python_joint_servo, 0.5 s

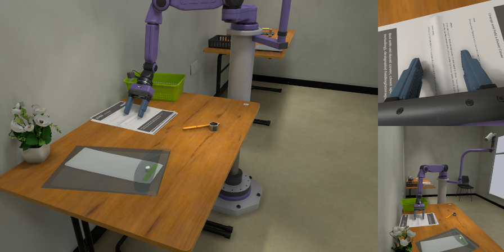R joints -31 46 87 86 117 40 9, 564 78 20, 51 45 -73, 66 -75 0, 61. Camera 775 1186 526, -34 -82 -46, -92 39 0
arm.servo_j([-0.546, 0.806, 1.513, 1.509, 2.040, 0.695, 0.157])
arm.gripper.move(0.061)

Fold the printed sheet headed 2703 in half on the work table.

arm.servo_j([-0.542, 0.799, 1.496, 1.520, 2.029, 0.685, 0.174])
arm.gripper.move(0.072)
